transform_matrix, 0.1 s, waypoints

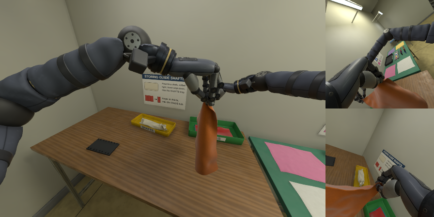R 662 -229 1188, 25 39 -89, 72 53 44, 0, tips 16 46 121, 22 57 125, 5 55 124, -13 52 122, -28 54 110. L 404 -123 1293, 8 -48 -88, 9 88 -47, 0, tips 10 -43 124, 20 -46 124, 4 -54 127, -13 -47 122, -28 -49 110. Base. Head 0 26. Camera 142 0 1398, 90 0 -44, 0 -100 0
right matrix: -0.645 0.722 0.249 0.662 0.749 0.535 0.391 -0.229 0.149 0.439 -0.886 1.188; gripper: 0.000; thumb: 0.016 0.046 0.121; index: 0.022 0.057 0.125; middle: 0.005 0.055 0.124; ring: -0.013 0.052 0.122; little: -0.028 0.054 0.110
left matrix: -0.993 0.092 0.080 0.404 0.043 0.878 -0.477 -0.123 -0.114 -0.470 -0.875 1.293; gripper: 0.000; thumb: 0.010 -0.043 0.124; index: 0.020 -0.046 0.124; middle: 0.004 -0.054 0.127; ring: -0.013 -0.047 0.122; little: -0.028 -0.049 0.110
base: 0.000 0.000 0.000
head: 0.000 0.453

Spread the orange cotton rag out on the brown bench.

right matrix: -0.705 0.655 0.272 0.651 0.710 0.644 0.286 -0.251 0.013 0.395 -0.919 1.189; thumb: 0.017 0.053 0.118; index: 0.021 0.049 0.122; middle: 0.004 0.054 0.123
left matrix: -0.988 0.151 0.033 0.382 0.121 0.886 -0.447 -0.145 -0.097 -0.438 -0.894 1.260; thumb: 0.017 -0.061 0.117; index: 0.020 -0.038 0.121; middle: 0.004 -0.046 0.123; ring: -0.012 -0.048 0.122
base: -0.001 0.000 0.000
head: 0.000 0.447
